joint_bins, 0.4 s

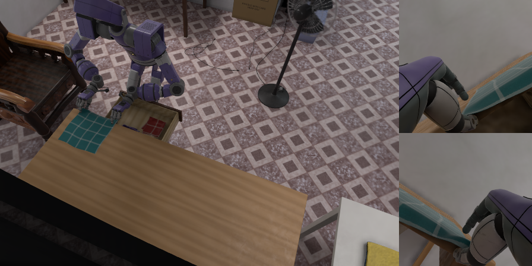R joints 42 47 -67 120 -62 -66 99, 473 -134 805, 77 0 -64, 64 1 77, 16, tips 15 26 124, 15 69 125, 6 44 72, -10 40 66. L joints 39 39 -64 119 -64 -66 92, 466 94 806, 76 0 -64, -64 1 -76, 16, tips 15 -25 124, 15 -69 125, 6 -43 74, -10 -40 66. Torso joints 387. Base. Camera 1109 913 2184, -48 -19 -86, -39 92 1

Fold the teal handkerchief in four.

126 130 128 133 128 126 128 41 128 128 128 128 128 128 128 128 129 128 128 128 128 128 128 128 128 128 128 42 128 128 128 128 128 128 128 128 128 128 128 128 128 128 128 128
